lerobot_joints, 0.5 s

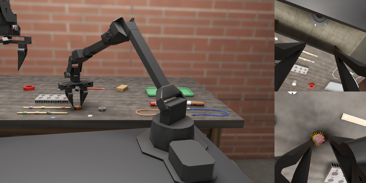R joints 35 41 72 1 67 13, 483 -167 26, -1 2 -100, -37 93 2, 35. L joints 61 31 48 1 104 63, 289 39 238, -5 4 -100, -3 100 4, 66. Camera -535 -228 392, 94 -20 -29, -20 -98 3
{"right_j1.pos": 35.1, "right_j2.pos": 41.2, "right_j3.pos": 71.6, "right_j4.pos": 1.3, "right_j5.pos": 66.9, "right_j6.pos": 13.0, "right_grip.pos": 53, "left_j1.pos": 61.4, "left_j2.pos": 31.1, "left_j3.pos": 48.4, "left_j4.pos": 1.4, "left_j5.pos": 104.0, "left_j6.pos": 63.5, "left_grip.pos": 100}

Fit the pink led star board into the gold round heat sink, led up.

{"right_j1.pos": 35.0, "right_j2.pos": 41.2, "right_j3.pos": 71.6, "right_j4.pos": 1.2, "right_j5.pos": 66.8, "right_j6.pos": 13.0, "right_grip.pos": 35, "left_j1.pos": 61.4, "left_j2.pos": 31.1, "left_j3.pos": 48.4, "left_j4.pos": 1.4, "left_j5.pos": 104.0, "left_j6.pos": 63.5, "left_grip.pos": 100}
